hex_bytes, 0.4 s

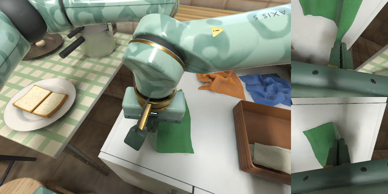R 16 309 147, 0 100 0, -99 0 11, 2. L 37 309 392, 3 97 22, -99 0 11, 2. Base. Head 19 52. Camera 449, 0 79 62, 100 0 0

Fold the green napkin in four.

7FD8CF8CD800800800F938318D78C2800800800F93800800800800800
